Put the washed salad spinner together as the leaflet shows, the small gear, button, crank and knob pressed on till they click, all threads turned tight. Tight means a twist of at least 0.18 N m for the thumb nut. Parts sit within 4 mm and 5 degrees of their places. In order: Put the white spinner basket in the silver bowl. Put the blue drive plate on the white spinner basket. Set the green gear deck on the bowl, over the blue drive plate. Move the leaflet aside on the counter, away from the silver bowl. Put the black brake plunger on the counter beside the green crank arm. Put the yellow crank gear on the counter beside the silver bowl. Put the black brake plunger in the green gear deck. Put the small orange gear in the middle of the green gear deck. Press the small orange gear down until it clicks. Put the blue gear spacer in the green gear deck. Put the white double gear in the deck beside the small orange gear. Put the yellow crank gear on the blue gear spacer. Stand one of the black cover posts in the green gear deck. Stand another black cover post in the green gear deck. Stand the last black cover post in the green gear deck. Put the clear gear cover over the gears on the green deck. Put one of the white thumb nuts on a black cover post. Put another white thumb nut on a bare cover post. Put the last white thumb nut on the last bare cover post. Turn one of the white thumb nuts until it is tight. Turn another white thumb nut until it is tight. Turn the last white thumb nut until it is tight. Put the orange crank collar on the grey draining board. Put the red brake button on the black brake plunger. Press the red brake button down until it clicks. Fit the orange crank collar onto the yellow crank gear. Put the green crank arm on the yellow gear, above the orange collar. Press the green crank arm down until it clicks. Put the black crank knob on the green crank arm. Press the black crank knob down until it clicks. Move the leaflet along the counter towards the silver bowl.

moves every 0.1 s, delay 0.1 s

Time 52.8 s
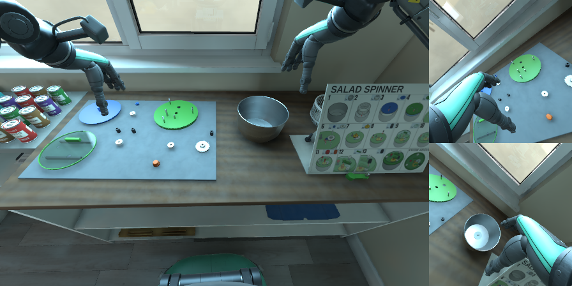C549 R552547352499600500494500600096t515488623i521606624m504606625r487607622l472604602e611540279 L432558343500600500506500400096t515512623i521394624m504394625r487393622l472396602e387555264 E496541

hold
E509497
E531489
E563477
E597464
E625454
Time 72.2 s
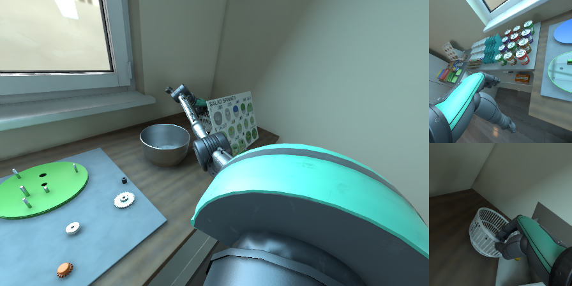C532 R493586451519594528553466577000t515540623i523551625m507553625r490541557l478541552e510563343 L385562165500600500600500508096t515512623i521394624m504394625r487393622l472396602e453568117 E435528

hold
Re505497503
Ri494478489m497481488r500502499e511494506
Re514491507
R501500500e514491507
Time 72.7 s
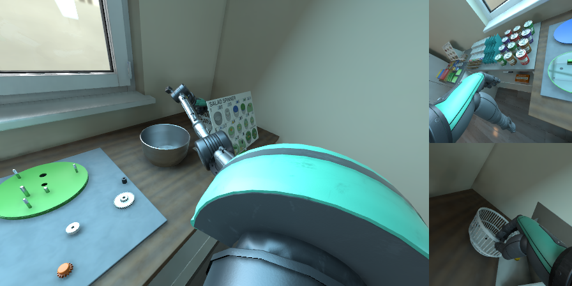C532 R492586451519594529553466577000t515540623i523551626m507553625r490542556l478542551e512562344 L385562165500600500600500508096t515512623i521394624m504394625r487393622l472396602e453568117 E435528

Re514490506
Re511489506
R500499500500500500500e510488505
Re509487505
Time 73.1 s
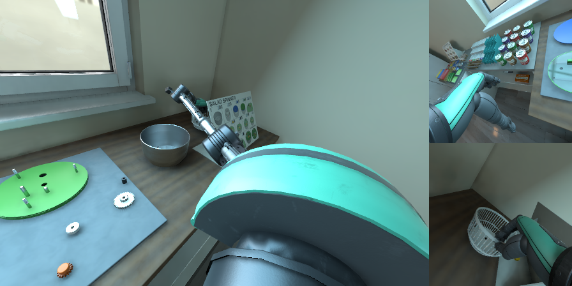C532 R492586451519594529553465577000t515539623i524551626m507553625r490543556l478542551e517558346 L385562165500600500600500508096t515512623i521394624m504394625r487393622l472396602e453568117 E435528

Re509488505
R501499500e508487504
Re506488504
Re505487503
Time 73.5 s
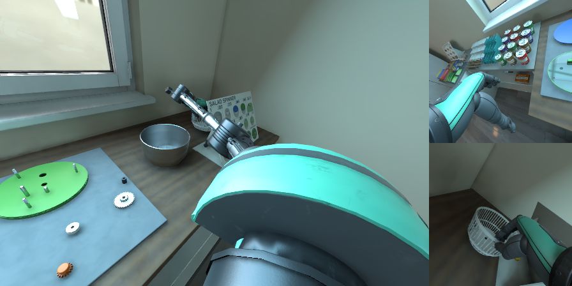C532 R492586451519594529553465577000t515539623i524551626m507553625r490543556l478542551e521553348 L385562165500600500600500508096t515512623i521394624m504394625r487393622l472396602e453568117 E435528

R501500499e505488504
Re504488503
Re502490503
Rt506536480e502489502
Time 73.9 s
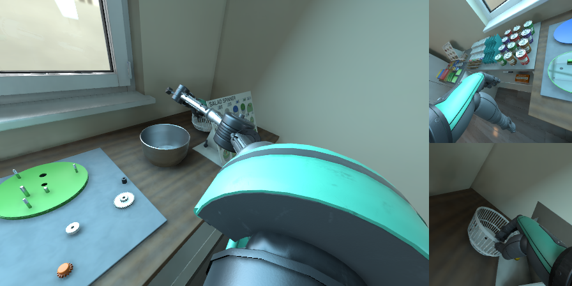C532 R493586451519594529553465577000t515539623i524551626m507553625r490543556l478542551e523548349 L385562165500600500600500508096t515512623i521394624m504394625r487393622l472396602e453568117 E435528

Re501488503
R500499500e500487502
R501500500e499489502
R501499500500501500500
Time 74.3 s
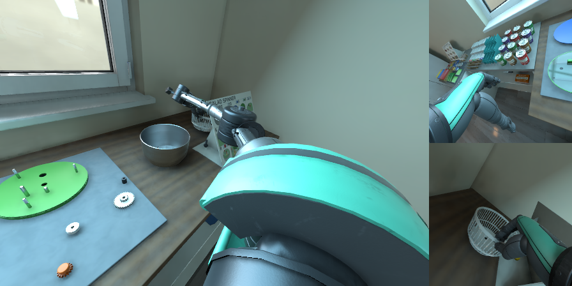C532 R492586451519594529553465577000t515539623i524551626m507553625r490543556l478542551e523543350 L385562165500600500600500508096t515512623i521394624m504394625r487393622l472396602e453568117 E435528

R501499499
hold
hold
R500491499500499500500
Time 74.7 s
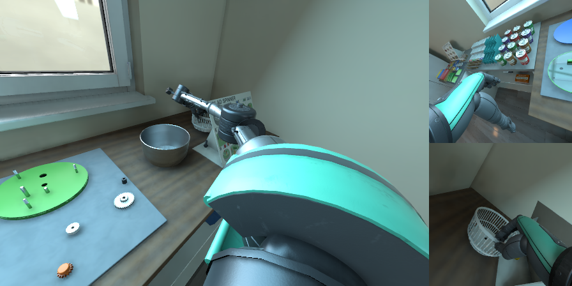C532 R492586451519594528554466577000t515539623i524551626m507553625r490543556l478542551e523542350 L385562165500600500600500508096t515512623i521394624m504394625r487393622l472396602e453568117 E435528

R500481499
R499470496501497499500
R498464492501495499500
R496458484501493499500
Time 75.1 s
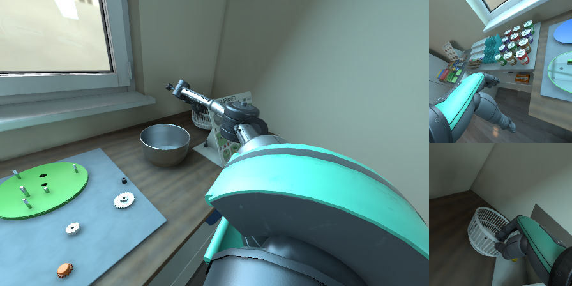C532 R492579450519594529552465578000t515539623i524551626m507553625r490543556l478542551e526540350 L385562165500600500600500508096t515512623i521394624m504394625r487393622l472396602e453568117 E435528

R493455476502491499500
R489460466502489499500
R486467457502488499500
R484477450502487499500t507535480i493478488m497480487
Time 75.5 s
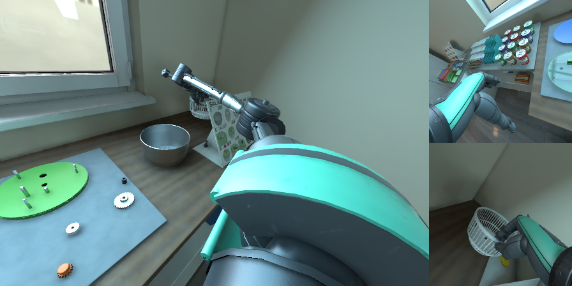C532 R489562441516593534542463583000t515539623i524551625m507553625r490543556l478542551e538536349 L385562165500600500600500508096t515512623i521394624m504394625r487393622l472396602e453568117 E435528

R483485447502486499500
R482494445502486500500
R482500445501486500500
R482504445501486499500
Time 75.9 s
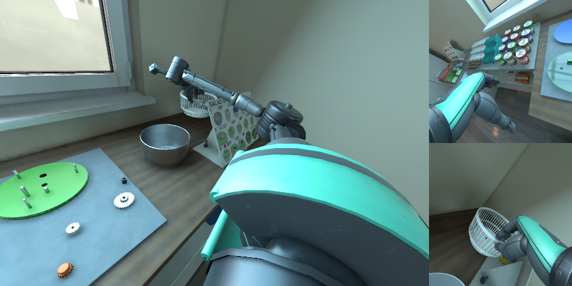C532 R482555420510591540525459588000t515539623i523551626m506552625r490543556l478542551e551535346 L385562165500600500600500508096t515512623i521394624m504394625r487393622l472396602e453568117 E435528

R482505445502486499500
R482506444502487500500
R482506445501488500500
R482507447501489500500e501503501
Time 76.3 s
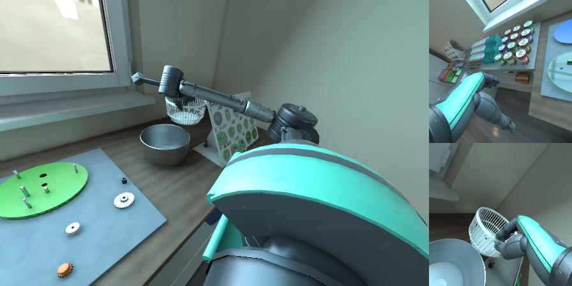C532 R475556397502589545507455589000t515539623i523551626m506552625r490543556l478542551e558534344 L385562165500600500600500508096t515512623i521394624m504394625r487393622l472396602e453568117 E435528

R483507450501490500500
R486508457500493500500
R488507465500495500500
R492509476500497500500
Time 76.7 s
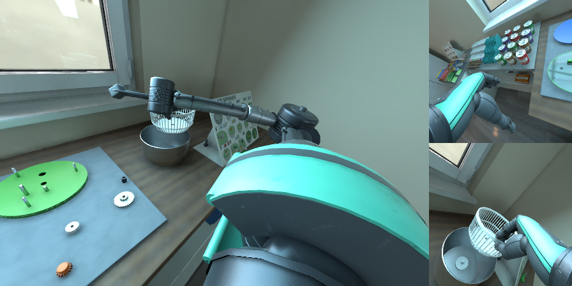C532 R469558377496589546495454588000t515539623i523551626m506552625r490543556l478542551e558535344 L385561165500600500600500508096t515512623i521394624m504394625r487393622l472396602e452567117 E435528

R495509485 L500500500
R497506493
hold
hold
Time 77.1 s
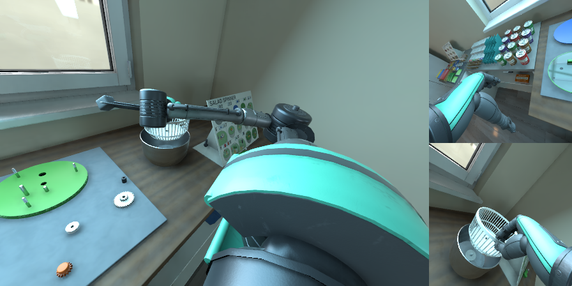C532 R466562370495589546493454588000t515539623i523551626m506552625r490543556l478542551e555535345 L385561165500600500600500508096t515512623i521394624m504394625r487393622l472396602e452567117 E435528

Rt506535481i494477487m498481488
R500501500
R500506501499500500500
R500513502497500500500
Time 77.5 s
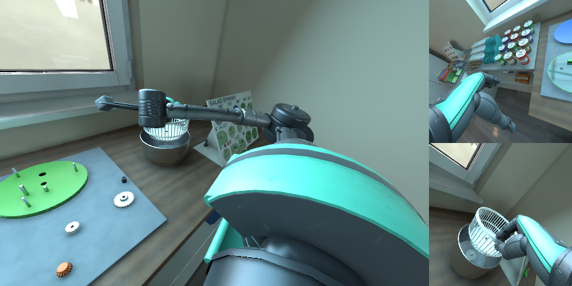C532 R466562370495589546493454588000t515539623i523551625m506552625r490543556l478542551e554535345 L385561165500600500600500508096t515512623i521394624m504394625r487393622l472396602e452567117 E435528

R500519503496500500500
R500524503496500500500
R500527503
R500527502499500500500
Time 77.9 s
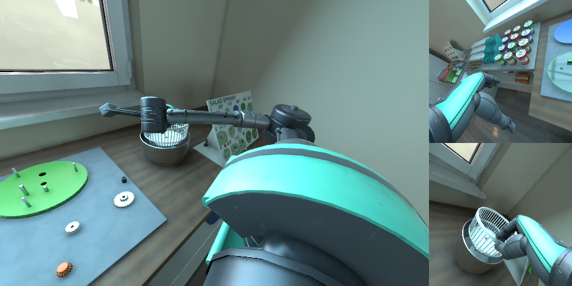C532 R466570371495591541493459591000t515539623i523551625m506552625r490543556l478542551e555536345 L385561165500600500600500508096t515512623i521394624m504394625r487393622l472396602e452567117 E435528

R500526501
R500524501
R500518501
R500511500
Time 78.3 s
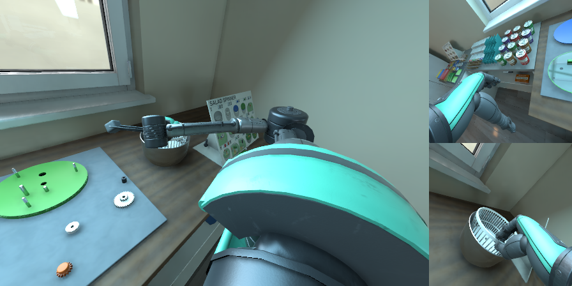C532 R466581371495592540493460591000t515539623i523551625m506552625r490543556l478542551e554537345 L385561165500600500600500508096t515512623i521394624m504394625r487393622l472396602e452567117 E435528

R501504500
R501501500
hold
hold
